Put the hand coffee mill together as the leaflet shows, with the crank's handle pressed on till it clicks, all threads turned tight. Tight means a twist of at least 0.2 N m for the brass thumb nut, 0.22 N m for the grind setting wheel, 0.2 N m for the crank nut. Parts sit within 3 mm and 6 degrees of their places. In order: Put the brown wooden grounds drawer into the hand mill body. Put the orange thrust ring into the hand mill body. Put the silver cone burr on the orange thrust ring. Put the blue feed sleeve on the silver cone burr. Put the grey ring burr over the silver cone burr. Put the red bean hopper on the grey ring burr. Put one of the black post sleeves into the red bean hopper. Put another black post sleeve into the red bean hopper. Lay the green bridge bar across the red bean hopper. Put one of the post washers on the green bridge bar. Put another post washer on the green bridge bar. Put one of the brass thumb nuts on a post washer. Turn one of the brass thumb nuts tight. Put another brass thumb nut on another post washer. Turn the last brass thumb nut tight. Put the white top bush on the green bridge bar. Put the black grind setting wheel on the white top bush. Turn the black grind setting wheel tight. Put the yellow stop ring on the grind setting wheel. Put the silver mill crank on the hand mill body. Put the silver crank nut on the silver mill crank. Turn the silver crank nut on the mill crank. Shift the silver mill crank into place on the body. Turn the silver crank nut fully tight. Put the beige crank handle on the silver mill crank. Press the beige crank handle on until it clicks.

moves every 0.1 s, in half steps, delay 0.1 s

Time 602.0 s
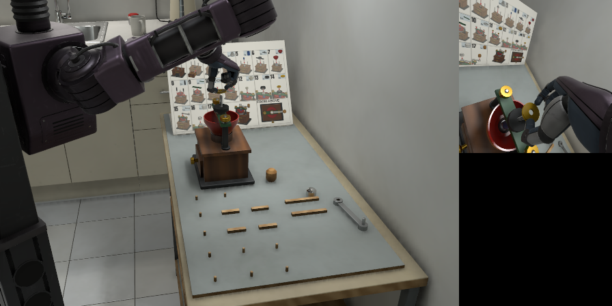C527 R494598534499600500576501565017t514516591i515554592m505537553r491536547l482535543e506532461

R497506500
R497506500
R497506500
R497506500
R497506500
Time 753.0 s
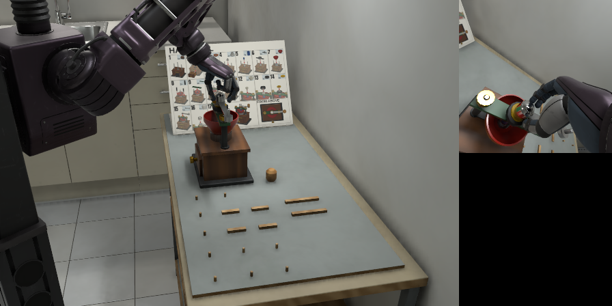C527 R493601532500600500600500498033t513516604i520562606m505562606r492534552l481534548e489517482

R499498498t499505500m500499499r500500502
Rm500499499l501500501
Rr500499502l501499502
hold
hold
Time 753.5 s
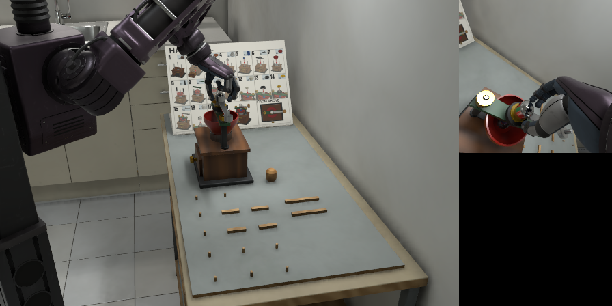C527 R493601532500600500600500498032t513517604i520562606m505561605r492534556l482533550e489517481

R495498503500502500500
R495498506500498500500e487490506
R496498508500460500500e499488481
R496498505500418500500e534504440
R496500498500392500500e580546401
R498500497500394500500e592578390
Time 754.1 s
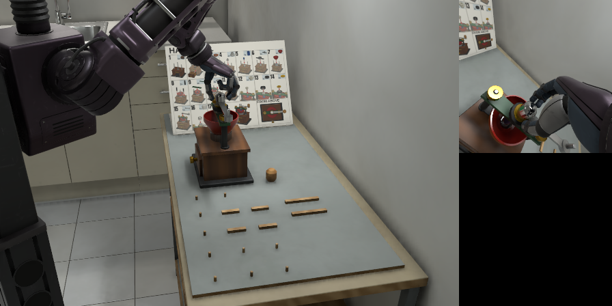C527 R492600534500600500595500531032t513517604i520562606m505561605r492533556l482533550e490516478

R502500499502430499500e564566421
Ri500499500
R495498503500494500500
hold
hold
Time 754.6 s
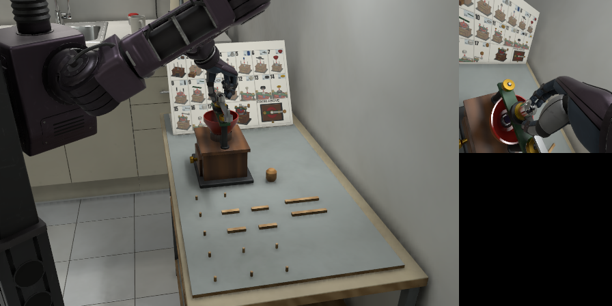C527 R492601533500600500575500566032t513517604i520562606m505561605r492533556l482533550e502527463

hold
hold
Rt500505500i500498499m500495500
hold
Ri500499500m500495500
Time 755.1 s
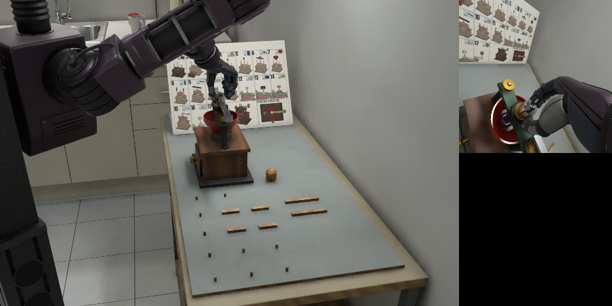C527 R492600533500600500575500566029t513519604i520562605m505559605r492533556l482533550e502527463

Rt500504500i499500500m500495500
Rt500504500m500495500
Rt500504500m500495500
Rt500504500m500501500
Rt500504500m500501500
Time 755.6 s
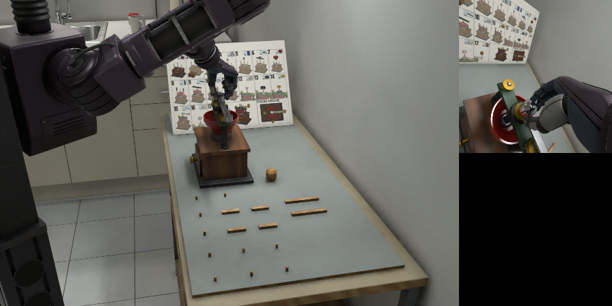C527 R493601533500600500575500566020t513525604i519562605m505553606r492533556l482533550e502527463

Rt499500500m500499499
Rt501507498i500496500m500493498r500500499l500500499
Rt501513495i500492498m500490496r500500497l500500498
Rt502519493i499490498m500489496l501500498
R496498501500502500500t502520492i499490498m500490496l501500498
R495498503500516500500t502522491i499488498r500500498l501500498
R495498503500532500500t503523489i499486496m499492496r500500498
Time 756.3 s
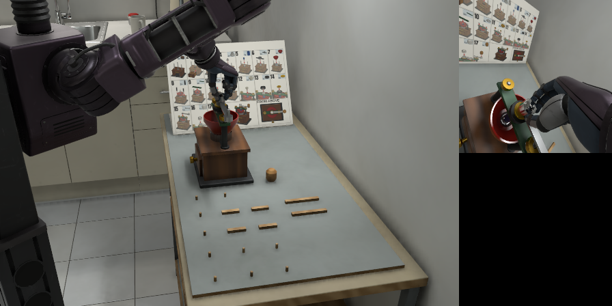C527 R493601533500600500575500566014t513529604i520561605m505549604r492533553l483533548e502527463

R495498503500542500500t503524489m499491496r500500498l500500498
R495498503500544500500t504525488i498484495m500490495r500500498l500500498e479482539
R498498504500544497500m500494498r500500498e469472543
R500496503500544497500t507525489i497482495m500497500r500500498l500500498e462464546
R500496503499544498500e460466545
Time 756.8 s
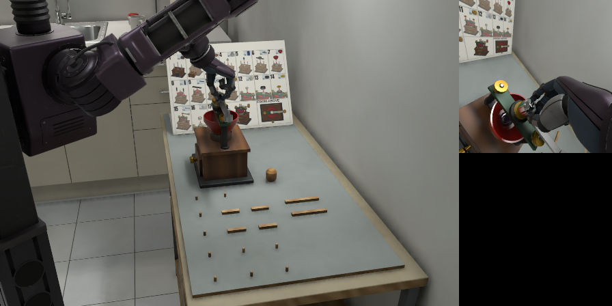C527 R492601533499600500592501540007t510531603i521560605m505543602r492533550l483533545e498524471

R500496503500544500500e458466544
R501498504502546499500m500493496r500501499l500501499e456472542
R502496506502542499500t509524489i498484495
R500496507500528500500t510524488i498484495m500493496
R500496507500514500500r499501499l500501499
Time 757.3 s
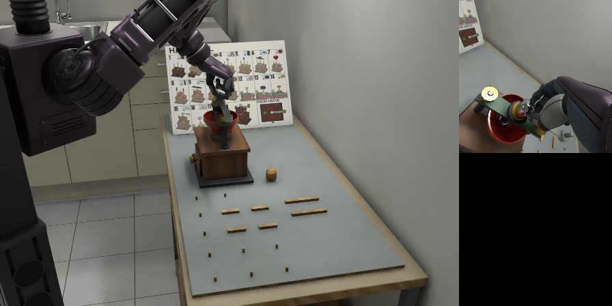C527 R492601532500600500600500505003t509533603i520556605m505541602r492534548l482534543e489517481

R500498507t510525487
Rt510525487i498485495m498494497
Rr500501499l500501500
R498500504500500500500t510526487
Rm499493496r500501500
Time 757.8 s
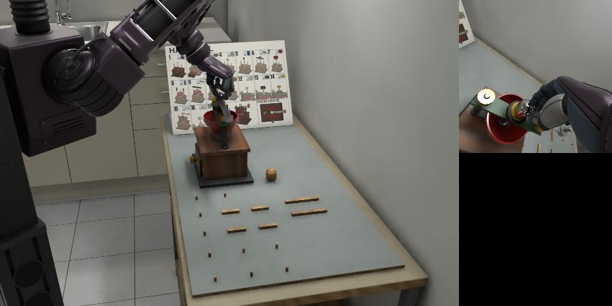C527 R492601532500600500600500498001t509533603i518554604m505541602r491535547l482535543e489518482

hold
Rm499492496
Rt508522489i500487496m499493496
Rt504510496i500494498m499497498
Rt499500500i499500500m499500500
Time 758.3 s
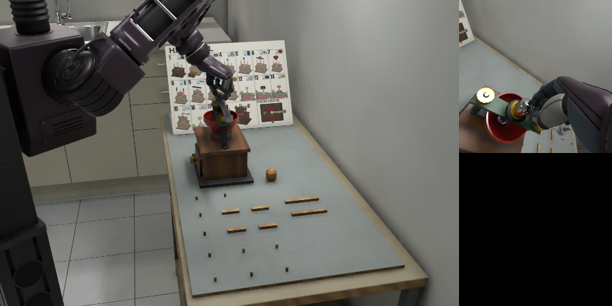C527 R492601531499600500600501498000t511535603i519554605m506541602r492536547l482535543e489517482

Rt500498500i499502500m500503500
Rt501496499i499504500m500505500
Rt502486500i501513500m500517501r500499502l500500501
Rt504483501i502515500m500517502r500499503l500498504
Rt505484501i502508500m500513502r500497504l500499503
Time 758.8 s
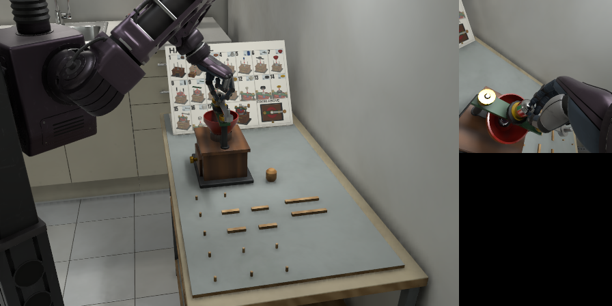C527 R492601532499600500600501498014t509528603i518560605m505548603r492535548l482535543e489517482

Rt502494501i501498501m500506502r500499505l501498504
Rt500500501i500492500l500500502
Rt499503500r500501503
Rm500501500r500500502l500500501
Rr500500502
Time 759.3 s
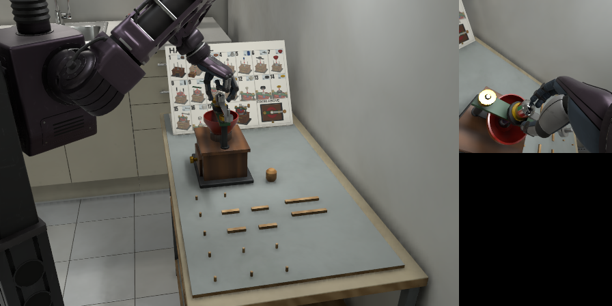C527 R492601533499600500600501498033t513516605i519562605m505561605r492534554l481534548e489518482

Rl501499502
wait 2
R500498503500502500500
R501498504500498500500e491492504
R499498506500460500500e502488479
R497498502500418500500e532504441
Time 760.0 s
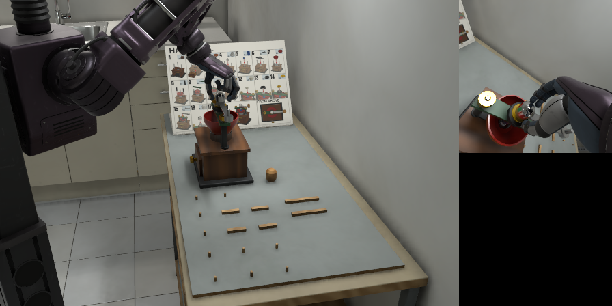C527 R493601533499600500600501500032t513517604i519562605m505562605r492534556l482533550e488517482

R496498498500392500500e570538405
R498500497500394500500e584568393
R500500500502430499500
R498500501502468499500
hold
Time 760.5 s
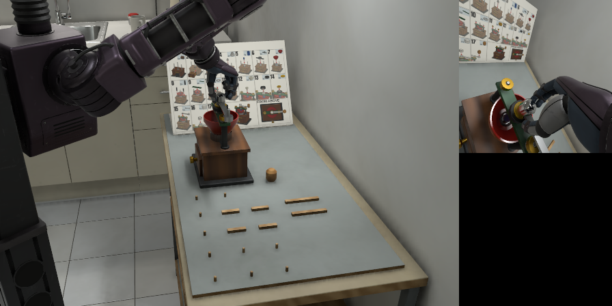C527 R493601533500600500575500566032t513517604i519562605m505562605r492534556l482533550e501525464

hold
hold
Rt500504500i501501500m500495500
hold
Rt500504500m500495500
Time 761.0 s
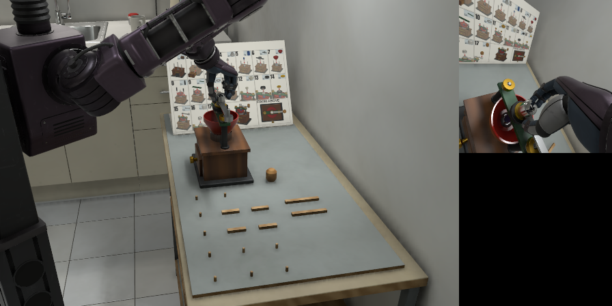C527 R492601533500600500575500566030t513519604i520563605m505559605r492534556l482533550e501525463

Rt500503500m500495500
Rt500503500m500495500
Rt500503500m500495499
Rt500503500m500500499
Rt500503500
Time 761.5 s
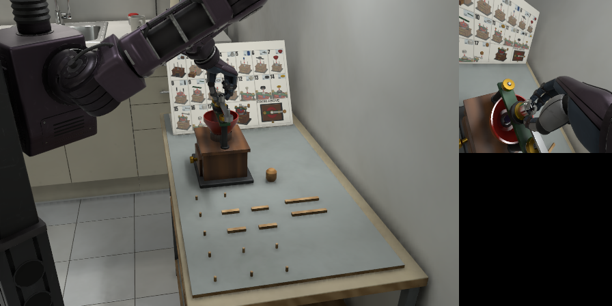C527 R493601533500600500575500566022t513524604i520563605m505555605r492534556l482533550e501525463

Rt500503500m500501500
Rt500501500i499499500m500498500
Rt501509497i499495499m500494498r500500498l500500499
Rt501513495i499492499m500491497l500500498
R497498502500508500500t501510497i500494500m500494498r500500497l501500498
R497498502500524500500t501511496i499494499m500494497l501500498
R497498502500538500500t501514495i499492498m500495497r500500498l501501498
